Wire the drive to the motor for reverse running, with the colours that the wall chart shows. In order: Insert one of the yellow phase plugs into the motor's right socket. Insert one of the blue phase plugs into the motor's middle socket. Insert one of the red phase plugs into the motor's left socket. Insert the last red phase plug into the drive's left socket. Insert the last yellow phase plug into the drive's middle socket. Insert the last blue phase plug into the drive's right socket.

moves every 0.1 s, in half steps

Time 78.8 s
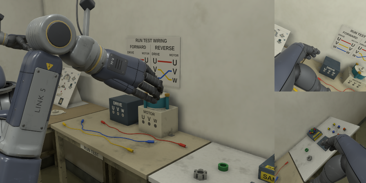C513 R497527402509556582598512481096t515488623i521606624m504606625r487607622l472604602e447567338 L373516582585551492483512402096t515512623i521394624m504394625r487393622l472396602e318570547

R499500498 L499500498
Lm500502500
Li498500500m500519499r500511501l500502501
Li496500500m500544485r500542494l502524507
Li495500500m502556462r502564467l506554496
Lm502543456r503553448l507562468
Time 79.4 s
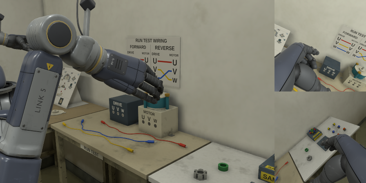C513 R497527402509556582598512481096t515488623i521606624m504606625r487607622l472604602e447567338 L373516582585552492483512402077t515512623i517395624m505446601r488448605l476435606e318570547

Li498500500m502519467r502525452l504540454
Lm501505486
Lm500502493l501500485
L497498499m500500495r500500498l501500497
R497494499 L497492499r500500499l501500498
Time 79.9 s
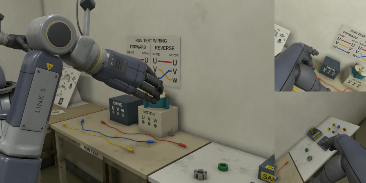C513 R497527402509556582598512481096t515488623i521606624m504606625r487607622l472604602e447567338 L373516582585552492483512402072t515512623i516395624m506457575r490460567l479461563e318570547

R497480499e500482500 L498480497e500482500
R499464498e500466500 L498466497l500500498e502466499
R498452497e500454500 L499454498l500500498e500454500
R498448497e503448498 L499446498e499448503
R497450499e503452498 L499448498e499450503
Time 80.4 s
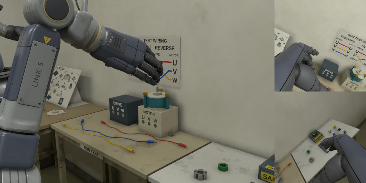C513 R497515402509556582598512481096t515488623i521606624m504606625r487607622l472604602e447557338 L373504582585552492483512402072t515512623i516395624m506456574r490460566l478461560e318560548

R497458499e500458500 L497458499e500458500
R499462498e498462501 L497462499e501464497
R499470498e494472502 L498470497e501472494
R498486497 L498486497
hold
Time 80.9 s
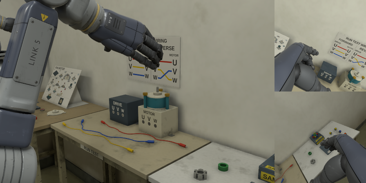C513 R497508402509556582598512481096t515488623i521606624m504606625r487607622l472604602e447548338 L373497582585552492483512402072t515512623i516395624m506456574r490460566l478461560e318551547

hold
hold
hold
R497498499
B506503499
B517508496
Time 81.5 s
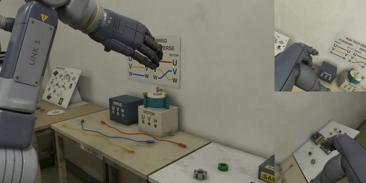C513 R497508402509556583598511481096t515488623i521606624m504606625r487607622l472604602e447548339 L373496582585551492483513402072t515512623i516395624m506456574r490460566l478461560e319551548

B530514493
B540519491
B548523490
B553526489
B554526488
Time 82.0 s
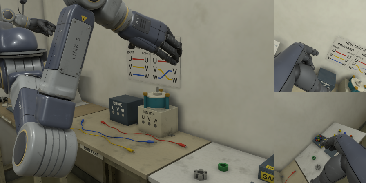C513 R512508422512556582597512477096t515488623i521606624m504606625r487607622l472604602e458548357 L395497607585552488479512403072t515512623i516395624m506456574r490460566l478461560e336551571

B550524489
B545521490
B537518492
B526513494
B513506497
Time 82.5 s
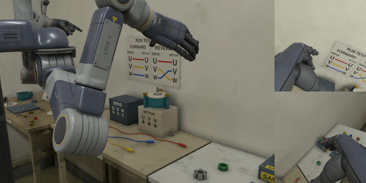C513 R524508437515556581596512474096t515488623i521606624m504606625r487607622l472604602e468548375 L414498626584552485476512404072t515512623i516395624m506456574r490460566l478461560e355551593

hold
hold
hold
hold
hold
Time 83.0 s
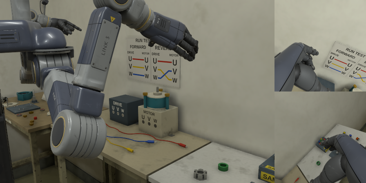C513 R523508435515556582596512474096t515488623i521606624m504606625r487607622l472604602e469548375 L413497624584552486476512404072t515512623i516395624m506456574r490460566l478461560e356551594

hold
hold
R496498495
hold
hold
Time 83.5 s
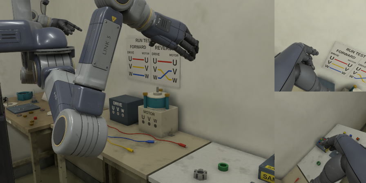C513 R524508436515556581596512474096t515488623i521606624m504606625r487607622l472604602e469548376 L413497624585551486476512404072t515512623i516395624m506456574r490460566l478461560e356551594

L511510491501502502500t500492501i499508501
L524524479502506506500t500488501i499511501
L543540461503510510500t500488501i500512501
L562556446504512512500t500490498i500513492
L572566439505514513500t500489492i500513487
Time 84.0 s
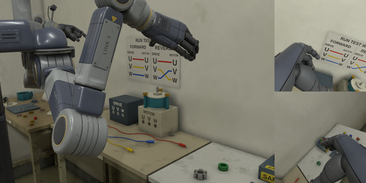C513 R524508436515556581596512474096t515488623i521606624m504606625r487607622l472604602e469548376 L425508615579559481468513406047t515497624i515413622m506456574r490460566l478461560e360557593

L572570436505514513500t500487484i501513483e525540486
L571572435504514515500t500489485i501510489
L569572436504514515500t501489489i502510495
L569572436505514513500t501488495i501510499
L566574436505514513500i501505500
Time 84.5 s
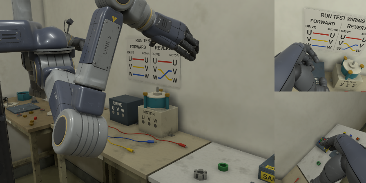C513 R524508436515556581596512474096t515488623i521606624m504606625r487607622l472604602e469548376 L445529597567570474454512412020t516478607i517430608m506456574r490460566l478461560e369569589

L565576434505512513500t500497500i500505500
L564578435504512512500t500501500i500502500e529540472
L561578435504512512500t500501500
L558580434504512512500t501498500
L558582434503510510500
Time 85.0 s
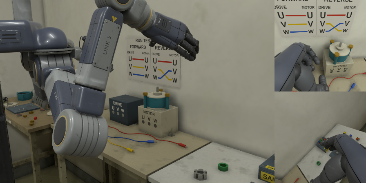C513 R524508436515556581596512474096t515488623i521606624m504606625r487607622l472604602e469548376 L462552578555578470442509419016t517476607i517433608m506456574r490460566l478461560e378580580

L555584434503510510500t500496499i501505498m500500499r500500499l501500499
L550586433505510509500t500498500i500501500m500500501e515540438
L545588434505510509500t500496498i501505498m500500499e508538433
L540588434503508510500t500500501i499498501m500500501e506540419
L537588433503508510500r500500501e501536408
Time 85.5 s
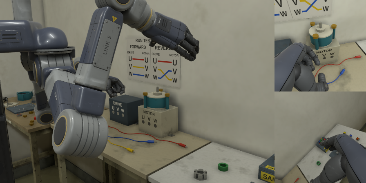C513 R524508436515556581596512474096t515488623i521606624m504606625r487607622l472604602e469548376 L476577559544584467434505425011t517472606i518435607m506456574r490460565l479461559e382592562

L527580441503508508500t500501501e496530404
L521572448503506508500i500499500e491524408
L519566450504504505500e481506466
L519576440504506505500e470490533
L516592432502508509500e474486548
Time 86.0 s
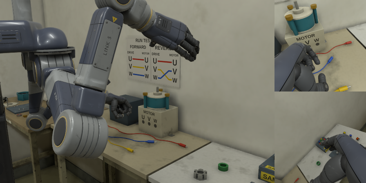C513 R524508435515556582596512474096t515488623i521606624m504606625r487607622l472604602e469548376 L482596545537587468430504428013t517472607i517433608m506456574r490460566l479461559e378596549

L511596430501508507500e487488535
L510592434502506506500
L503580449501506504500
L500564464500504503500
L498546484500502503500
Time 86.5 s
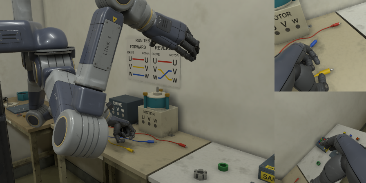C513 R524508436515556581596512474096t515488623i521606624m504606625r487607622l472604602e469548376 L484621529530590467426500433013t517472607i517433608m506456574r490460566l479461559e377594555

L498528494501502502500
hold
hold
L497498500
hold
L500502503
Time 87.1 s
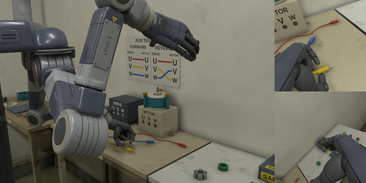C513 R524508436515556581596512474096t515488623i521606624m504606625r487607622l472604602e469548376 L484623528530590468426500433013t517472607i517433608m506456574r490460566l479461559e377594556

L506514508
L509528511
L507534509498500501500
L506532508e498500494
L502524503499500498500e496500495
